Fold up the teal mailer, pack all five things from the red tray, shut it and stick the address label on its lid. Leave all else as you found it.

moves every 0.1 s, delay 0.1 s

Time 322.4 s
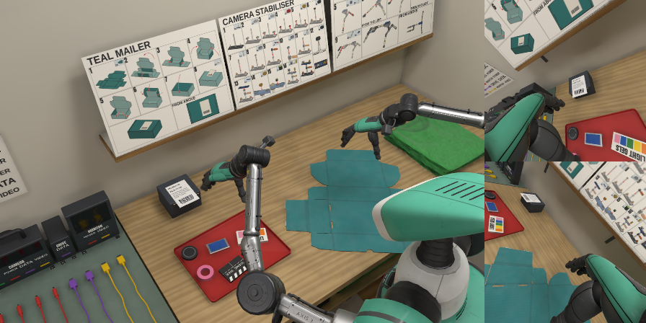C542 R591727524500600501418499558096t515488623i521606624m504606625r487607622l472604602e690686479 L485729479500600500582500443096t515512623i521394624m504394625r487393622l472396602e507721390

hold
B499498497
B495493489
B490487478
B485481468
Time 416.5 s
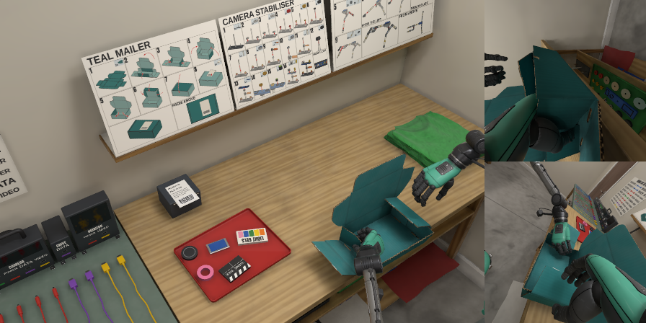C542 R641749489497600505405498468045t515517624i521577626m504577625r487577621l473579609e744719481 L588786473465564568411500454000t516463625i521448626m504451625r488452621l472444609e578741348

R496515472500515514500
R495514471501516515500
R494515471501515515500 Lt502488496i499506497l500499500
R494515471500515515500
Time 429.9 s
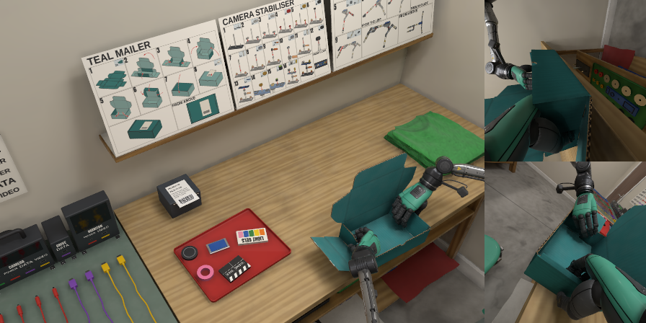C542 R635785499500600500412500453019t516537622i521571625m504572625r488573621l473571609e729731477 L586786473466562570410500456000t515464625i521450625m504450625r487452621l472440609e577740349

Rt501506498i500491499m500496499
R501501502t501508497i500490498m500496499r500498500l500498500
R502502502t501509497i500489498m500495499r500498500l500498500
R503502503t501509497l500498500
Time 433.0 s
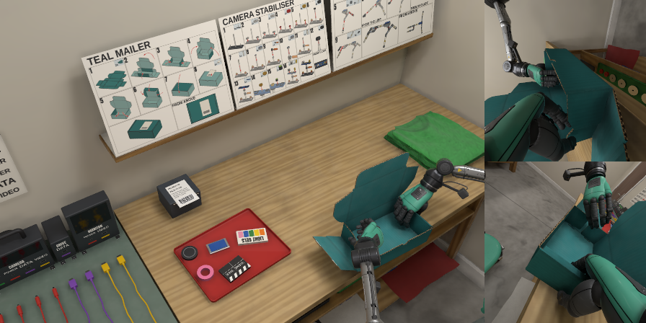C542 R637788501499600500412499453010t515539622i521563624m504565625r487565621l473564609e730732477 L587773473466563570411502455022t515476624i520440626m504438625r487436622l471427609e575737347

L534484504499483483500t500503500l501494499
L537492505499481481500l501499499
Rt501500500 L536496505498480481500m500498500l500502500
Ri500499500 L536497504498480481500l500503500
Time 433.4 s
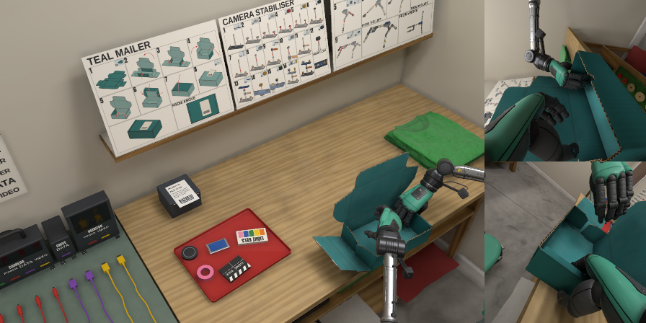C542 R637788501499600500412499453010t515539622i521564625m504565625r487565621l473564609e730732477 L600764474466572561426520436045t515484624i521423625m504424625r487423622l472417609e582745350

L536497504498480481500
L536498504498480481500
L536498504498481481500
Rt500500501 L536498504498481482500
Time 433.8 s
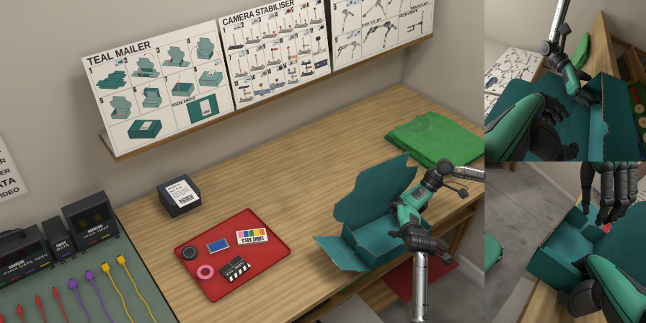C542 R637788501499600500412499453011t516539622i521564625m504565625r487565621l473564609e730732477 L615764476472583549456535417046t515484624i521423625m504423625r487423622l472420609e602759355

L536497504498480482500e545511512
L536498503498480481500e532505512
Ri500498500 L535501503498481482500e525502511
Rm500499500 L530513503499484485500e515502506
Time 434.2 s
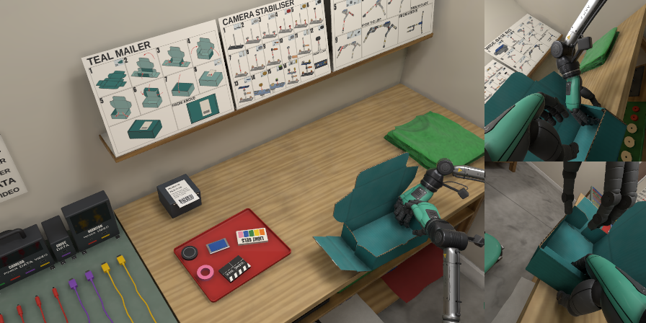C542 R637788501499600500412499453011t516539623i521564625m504565625r487565621l473564609e730732477 L631763477484590540493539408046t515484624i521423625m504423625r487423622l472420609e622765360

Rt500501500i500497500 L523522503499488488500e505501500
L512519501499493493500e501500499
hold
L501501500
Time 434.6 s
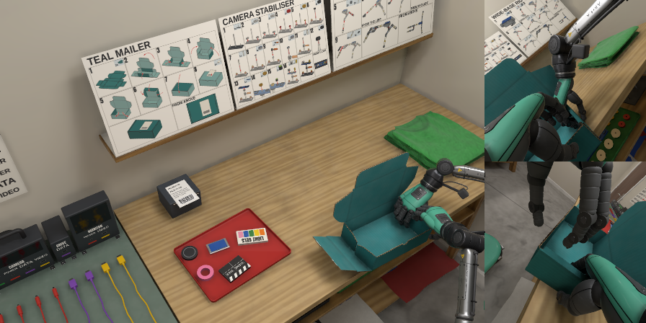C542 R637788501499600500412499453010t516539624i521563625m504565625r487565621l473564609e730732477 L641770477493593536517537409046t515484624i521423625m504423625r487423622l472420609e626765362

Rt500502499
L500500501
hold
L502502501
L505506501501501500500e495500500
L506509502e491500499
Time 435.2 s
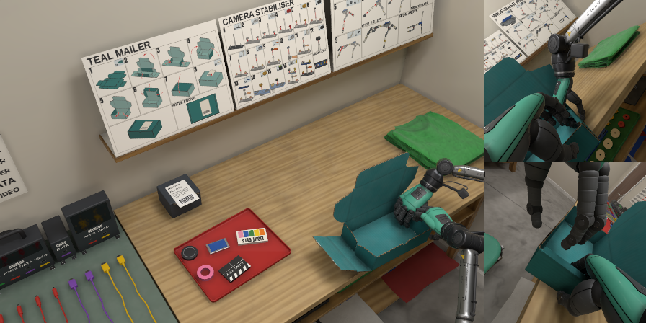C542 R637788501499600500412499453010t516539623i521563625m504565625r487565621l473564609e730732477 L642770477493593536517537409046t515484624i521423625m504423625r487423622l472420609e626765362

L503509501e490499500
L500508501e491498500
Rt500501500 L500508500e491498500
L500508500e492499500
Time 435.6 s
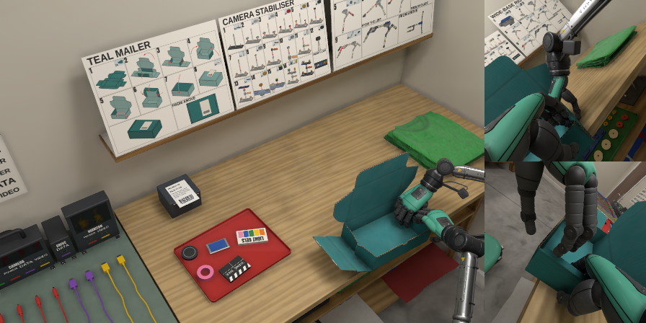C542 R637788501499600500412499453010t516539623i521563625m504565625r487565621l473564609e730732477 L643773478493592538516538409045t515484624i520423625m504423625r487423622l472420609e622765361

Li501501501
Rm500499500 L499507501
Rt500502499 Li501502501
hold
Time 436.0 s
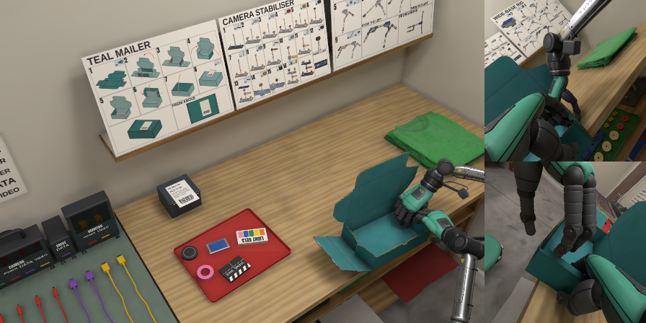C542 R637788501499600500412499453010t515538624i521563625m504564625r487565621l473564609e730732477 L643773478493592539516540410046t515484624i521422625m504423625r487423622l472420609e620764361

L496496499497501500500e488497505
Ri500497500 L490476495497502500500e474493510
L479464488498506499500e471493501
L465471477498510499500e465490483
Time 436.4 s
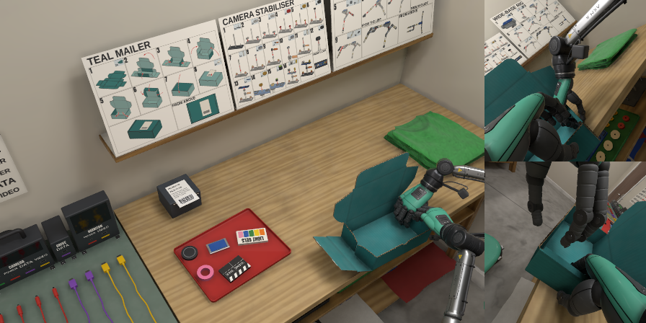C542 R637788501499600500412499453010t515539623i521563625m504564625r487565621l473564609e730732477 L640767476494592538514538409045t515483624i521424626m504423625r487423622l472420609e615763363

Ri499497499 L455481470498513500500
L452486468498514500500
L451490469499513500500
Rt501502500 L450492471500512500500
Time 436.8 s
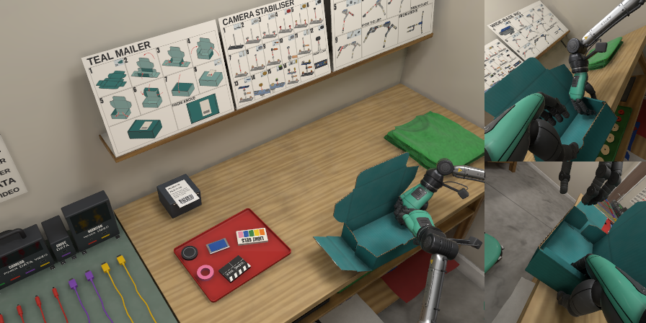C542 R637788501499600500412499453010t515538623i521562625m504564625r487565621l473564609e730732477 L622759463501593536497536407045t515483624i521424626m504423625r487423622l472420609e596756352

L449496472502510499500
L448500473505508498500
L450503476506506498500
L454504479506505499500
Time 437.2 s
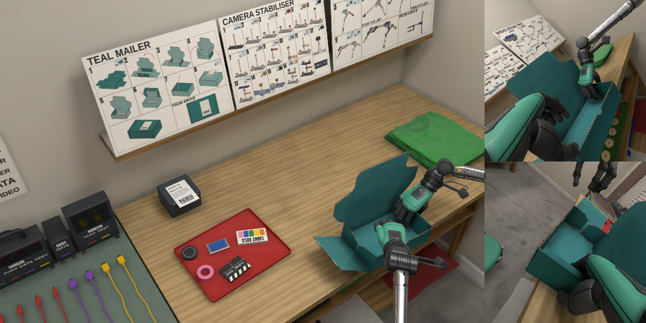C542 R637788501499600500412499453010t515538624i521562625m504564625r487565621l473564609e730732477 L600758451508591540484541410045t515483624i521424626m504423625r487423622l472420609e579737331

L457504481505505499500e486454476
Rt501503499 L458504482505504499500e501481481
L459504483505504498500e515511485
L456506482505506498500
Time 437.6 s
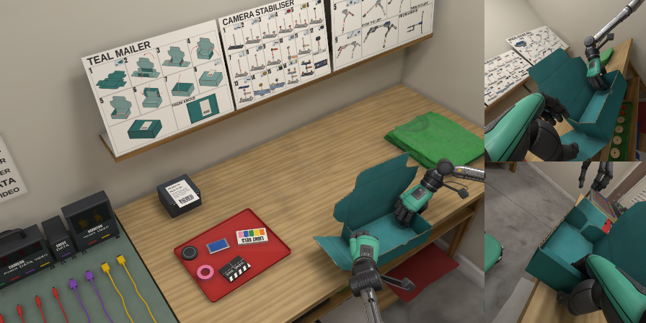C542 R637788501499600500412499453009t515539624i521562625m504564625r487565621l473564609e730732477 L582759443512588547479548415045t515483624i521424626m504423625r487423622l472420609e574719319

L450509483507509498500
L447512486509513497500
L449514492509516495500
L455513496509517495500
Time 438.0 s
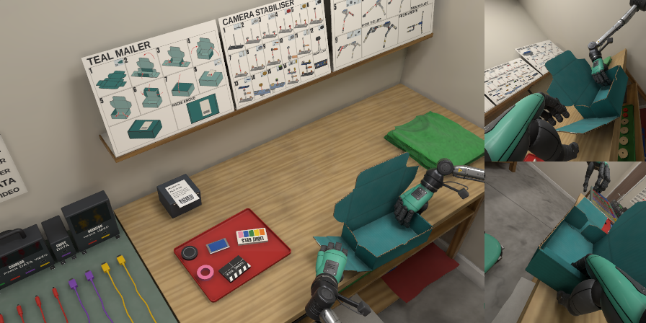C542 R637788501499600500412499453009t516539623i521562625m504564625r487565621l473564609e730732477 L560763436522581554469559425045t515483624i521424626m504423625r487423622l472420609e582734321

L474508499506511497500
L492503501
Rt500502499
L502500501499501500500
